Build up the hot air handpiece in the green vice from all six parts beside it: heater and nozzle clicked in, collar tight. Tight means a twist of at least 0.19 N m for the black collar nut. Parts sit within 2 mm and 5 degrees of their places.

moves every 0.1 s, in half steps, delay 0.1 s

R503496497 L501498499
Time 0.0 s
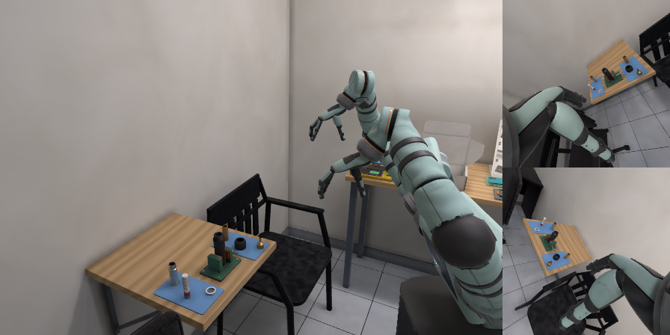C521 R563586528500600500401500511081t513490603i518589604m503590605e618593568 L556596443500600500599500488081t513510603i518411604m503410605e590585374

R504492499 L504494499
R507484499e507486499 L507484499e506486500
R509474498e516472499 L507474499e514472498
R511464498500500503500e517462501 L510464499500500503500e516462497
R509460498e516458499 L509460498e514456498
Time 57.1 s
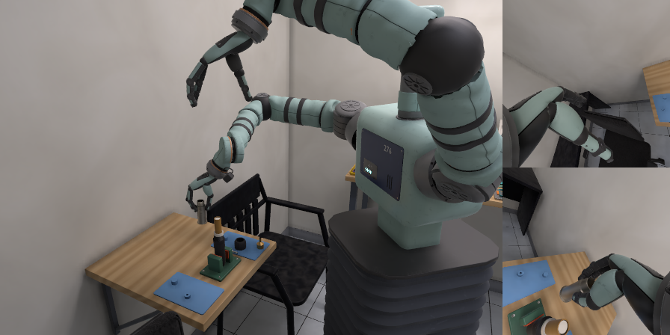C521 R463620481499600499400499505018t513523604i521553605m506554605e512562548 L488529407500600500598500520081t513510603i518411604m503410605e561510362

R554446530
R536486519
R515520505
R504524499
R500512500
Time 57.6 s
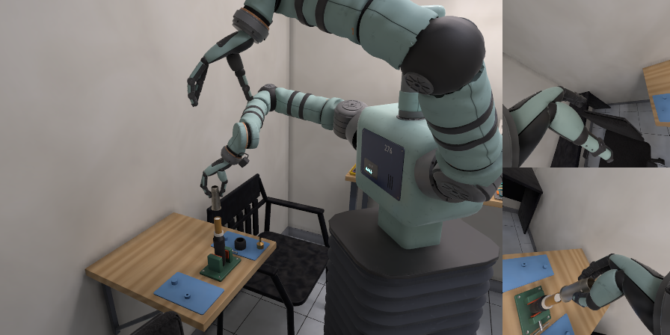C521 R472615486500600500400500505018t513523604i521553605m506554605e517556556 L489529407500600500598500520081t513510603i518411604m503410605e561510362

R503502500
R504498499
hold
R503498500
hold
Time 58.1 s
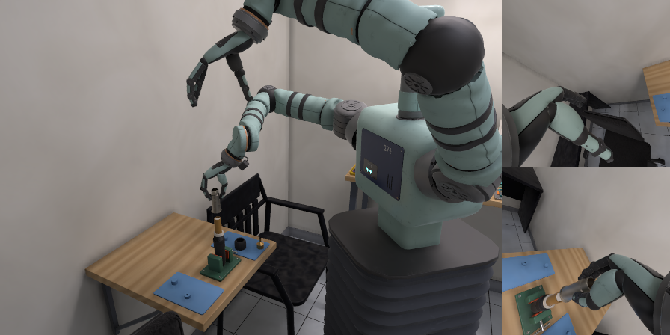C521 R472617486500600500400500505018t513523604i521553605m506554605e517557556 L489529407500600500598500520081t513510603i518411604m503410605e561510362

hold
hold
hold
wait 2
R503506500500500497500
R500514500500500494500
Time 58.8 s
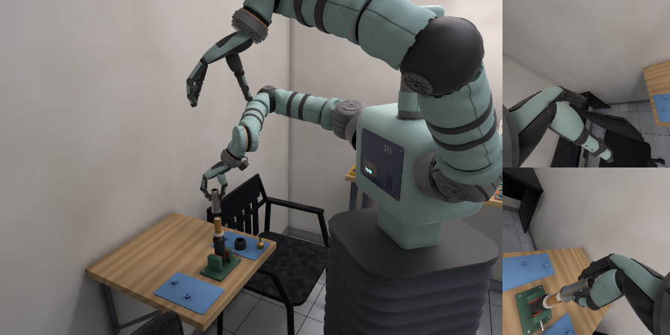C521 R472617486500600500400500505018t513523604i521553605m506554605e517557556 L488529407500600500598500520081t513510603i518411604m503410605e561510362

R499516501495500491500
R497516505491500490500
R495510507492500491500t502515496
R497506505493500493500
R500504503496500496500
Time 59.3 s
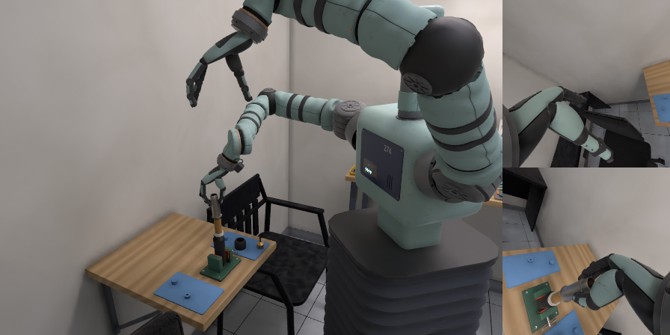C521 R471621487508600495400508505018t513523604i521553605m506554605e517559557 L488529407500600500598500520081t513510603i518411604m503410605e561510362

hold
R504500496
hold
R506498497501500501500
R506498497504500504500e495492491
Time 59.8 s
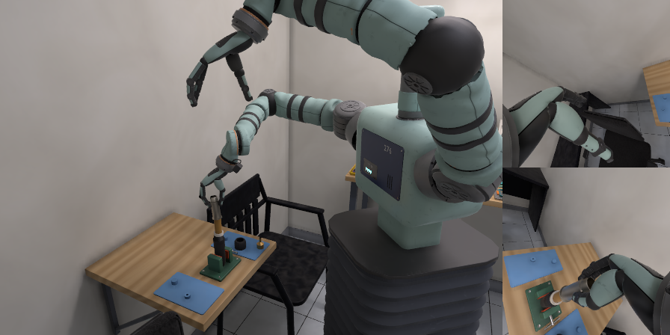C521 R471623487510599493401511505018t513523604i521553605m506554605e518560557 L488529407500600500598500520081t513510603i518411604m503410605e561510362

R507500496507500507500e492498488
R507502493508500509500e492504491
R507504493509500510500
R507504493508500509500
R506506497505500506500
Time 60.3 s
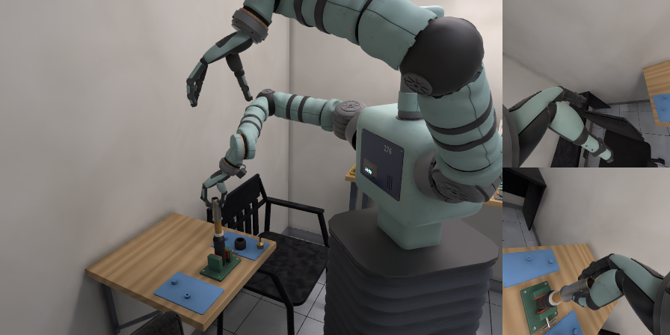C521 R472624486503600499400503505018t513523604i521553605m506554605e516560555 L488529407500600500598500520081t513510603i518411604m503410605e561510362

R504506499504500504500
hold
hold
hold
R501514499
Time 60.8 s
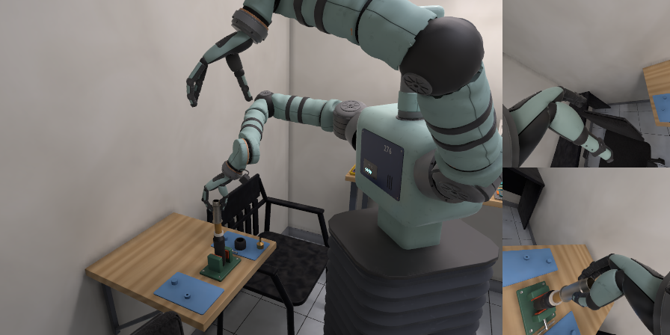C521 R472626486500600502400500506018t513523604i521553605m506554605e515561553 L488529407500600500598500520081t513510603i518411604m503410605e561510362

R501532499
R501536499
R503534500
R503522500
R503508500
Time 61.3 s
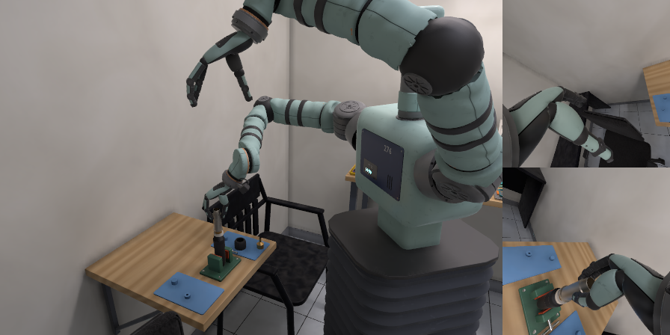C521 R472634486500600503400500506018t513523604i521553605m506554605e514566552 L488529407500600500598500520081t513510603i518411604m503410605e561510362

hold
hold
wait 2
Rt501508498i499496499m500497499
R501496499500498500500t500499500i500499500m500499500
Ri500501500m500501500
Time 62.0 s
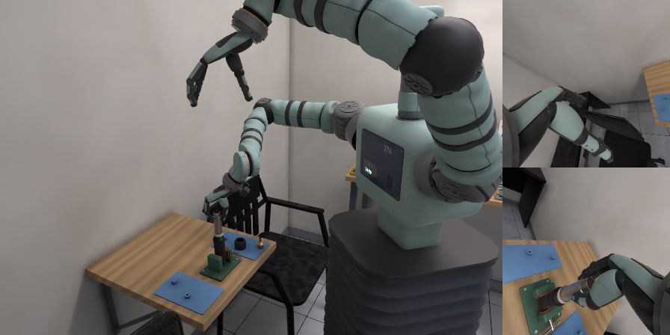C521 R472635486500600502400500505019t514522604i521554605m506554605e514567552 L488529407500600500598500520081t513510603i518411604m503410605e561510362

R503490500t500499500i500502500m500502500
R503474500t500499500i500503500m500503500
R504458502500502500500t500498500i500503500m500503500
R511458512500508500500t500492500i500509500m500508500
R517472525500518500500t500487500i500514500m500513500
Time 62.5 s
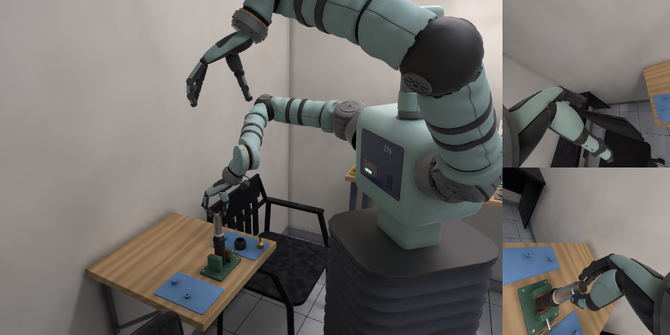C521 R472629487500600502400500506026t513519604i521557605m506558605e515564553 L488529407500600500598500520081t513510603i518411604m503410605e561510362

R523516541500526500500t500484500i499517500m500517500
R528558550499532501500t500487500i499514500m500514500
R531574556499534501500
R531578556500536500500i500503500e506534510
R531578553500536500500e505536506
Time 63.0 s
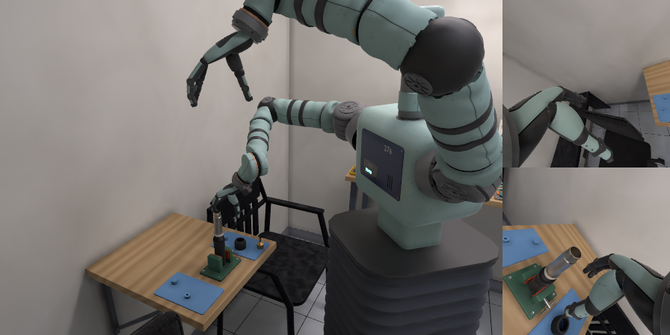C521 R479641499500600501406500534063t513501605i520577605m506577605e518567558 L488529407500600500598500520081t513510603i518411604m503410605e561510362

R532576551500534500500e507542505
R531576550500532500500e508542506
R526574544500528500500
R517560528500518500500
R511542512500508500500
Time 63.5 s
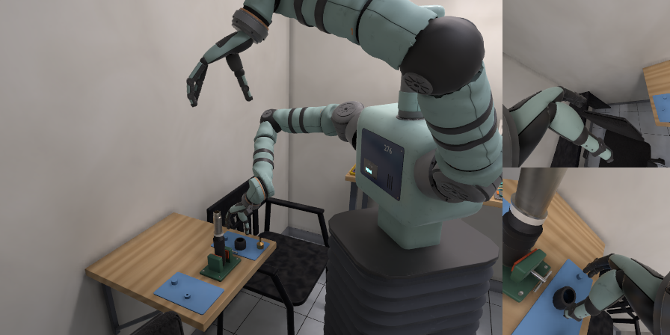C521 R486663513501600500420500560065t513500605i520577605m506578605e520578560 L489529407500600500598500520081t513510603i518411604m503410605e561510362

R505524503
R503508500
R501500499
R501500499
hold
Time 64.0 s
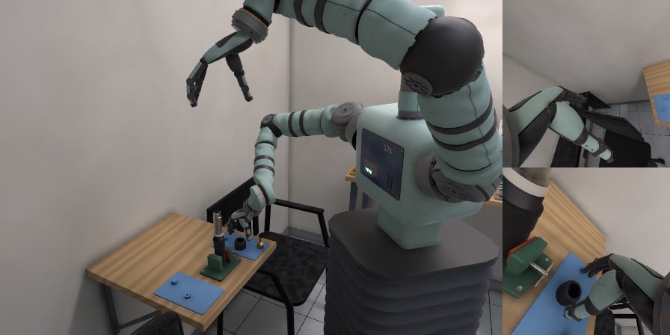C521 R487668514501600500421501562065t513500605i520577605m506578605e520582559 L488529407500600500598500520081t513510603i518411604m503410605e561510362

hold
R501498499
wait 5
R503496497
hold
hold
hold
R501510499t500505500i500495500m499494500
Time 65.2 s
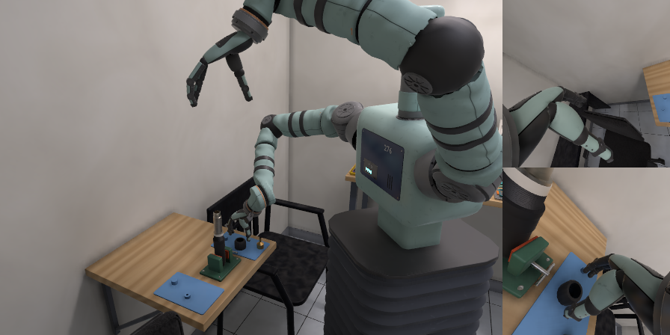C521 R487668513501600500421501562065t513500605i520577605m506578605e520583559 L488529407500600500598500520081t513510603i518411604m503410605e561510362

R500522500t500511500i500489500m499489500
R503526500500500503500t500504500i500499500m500498500
R503522500t500510500i500496500m500496500
R501512499t499502500i500497500m500496500
Rt499503500i500496500
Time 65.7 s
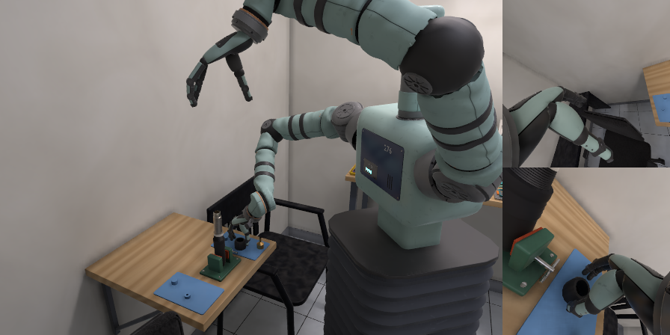C521 R487674513500600500421500562051t513508605i520572606m505572605e520587557 L488529407500600500598500520081t513510603i518411604m503410605e561510362

Rt500501500i500499500m500499500
Rt500510499i499496500m500496500
Rt500501500i500498500m500498500
Rt500504500i500495500m500495500
Rt500501500i500499500m500499500
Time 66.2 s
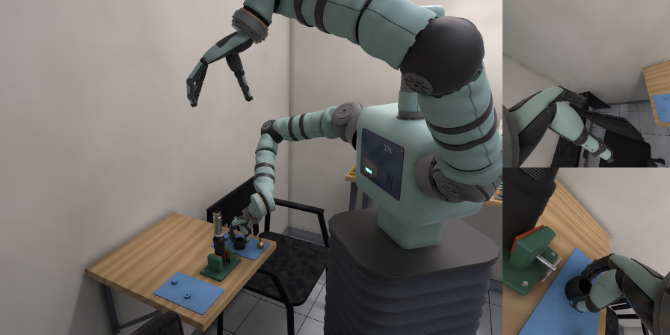C521 R487675513500600500421500562039t513515604i520567606m505566605e520587557 L489529407500600500598500520081t513510603i518411604m503410605e561510362

Rt501509498i500496499m500497499
Rt501516497i499494499m500495499
Rt501519496i499491499m500492498
R503494500i499491499
R503480500t501518496i499489498m500490497
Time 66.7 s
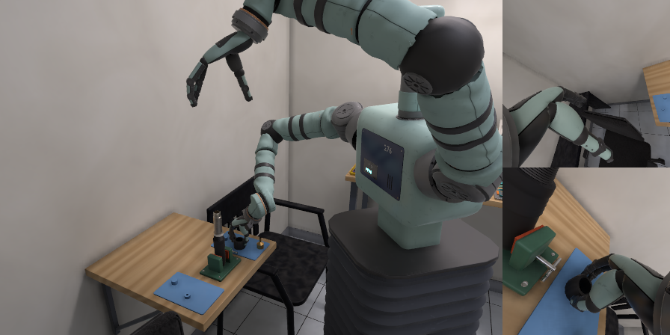C521 R487675513500600500421500562036t513517604i520565605m505565605e520587557 L488529407500600500598500520081t513510603i518411604m503410605e561510362

R501468499500492500500
R501468499500464500500e507464520
R501470499500436500500
R503470500500416500500t502520495m500490498
R503468500500406500500
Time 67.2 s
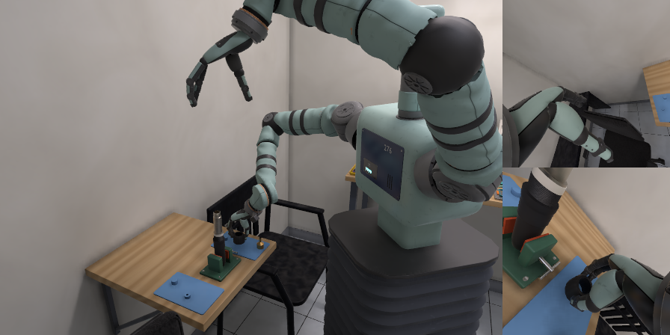C521 R487668513500600500408500539035t513517604i520564605m505564605e523580562 L488529407500600500598500520081t513510603i518411604m503410605e561510362

R503466500500404500500e533438537
R503466500499404499500e528434529
R500464497499404499500e518438514
R499458493499402499500e499432493 Le500498500
R496446490499402499500
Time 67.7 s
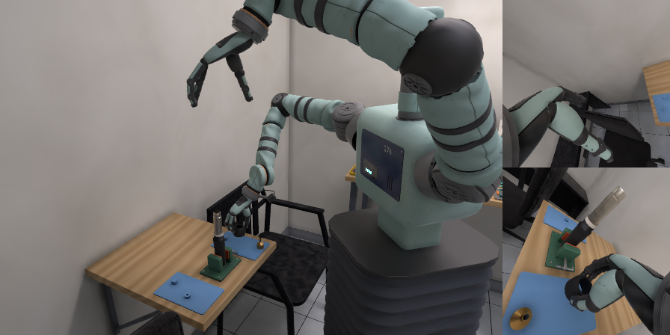C521 R487660513500600501413500451035t513517604i520564605m505564605e531564571 L489529407500600500598500520081t513510603i518411604m503410605e561511362

R494438487497404500500
R490426485499406501500e460414431
R490422485501404499500e475446450
R495426486503404497500e482482471
R494426487503404497500e483504481
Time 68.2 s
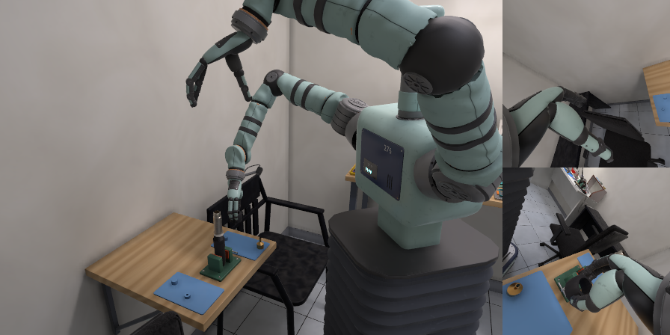C521 R485643509499600499488499401035t513517604i520564605m505564605e524543559 L488529407500600500598500520081t513510603i518411604m503410605e562510362

R494426487503404497500e479512479
R492428485501404499500e469510466
R490430482501404499500e462498445
R491434478503404500500
R491450475503404500500
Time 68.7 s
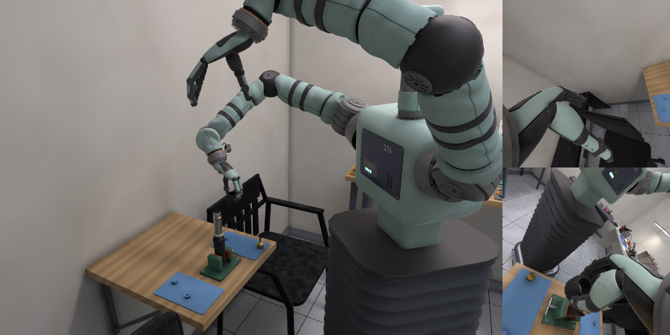C521 R483624506499600499572500431035t513517604i520564605m505564605e518543551 L488529408500600500598500520081t513510603i518411604m503410605e562510362

R490466474501404499500
R489482472501404499500
R487494471503402500500
R489498472503402500500
R489500472500404500500
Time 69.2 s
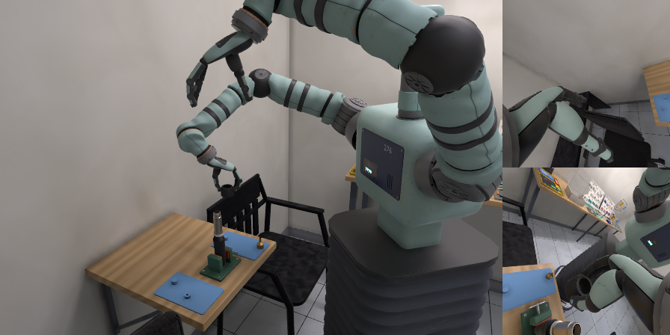C521 R479617500500600500599500517035t513517604i520564605m505564605e509539530 L488529407500600500598500520081t513510603i518411604m503410605e562510362

R487500471500404500500
R489500472501404501500
R489500472501404501500
R487500474501404501500
R489500475500406500500
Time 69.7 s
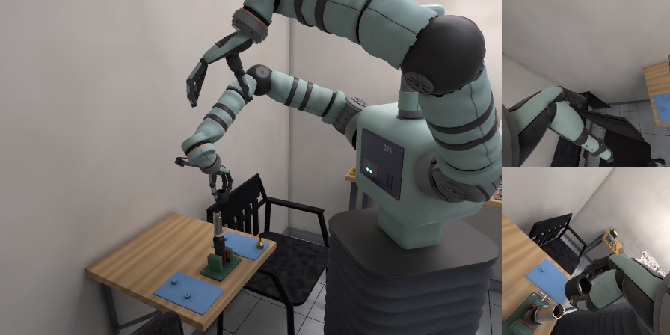C521 R475617492500600500545500589035t513517604i520564605m505564605e509534514 L489529407500600500598500520081t513510603i518411604m503410605e562510362

R490500477500410500500
R492500483499430501500
R496498487499454501500t500520495
R499500493499476501500
R500502500t500517496i499491499m500492498
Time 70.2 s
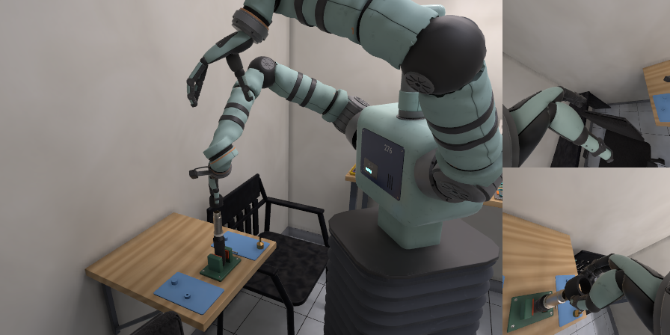C521 R472618486500600500474500597035t513517604i520564605m505564605e511529512 L489529407500600500598500520081t513510603i518411604m503410605e562510362

R501502501t500514497i499493499m500493498
Rt501514497
R503500500
hold
hold
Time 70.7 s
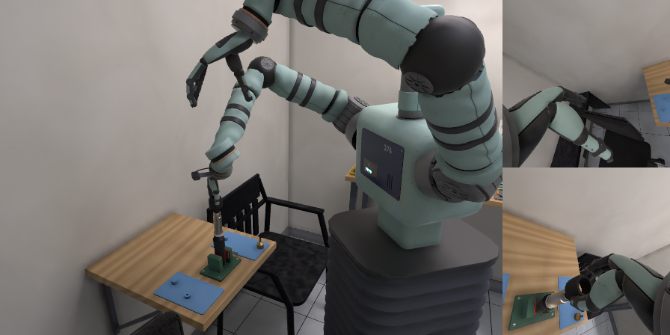C521 R472619486500600500471500596035t512516604i520565605m505564605e511529512 L488529407500600500598500520081t513510603i518411604m503410605e562510362

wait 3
R501498501
hold
hold
R504510499
R504524496
R503532497497500500500
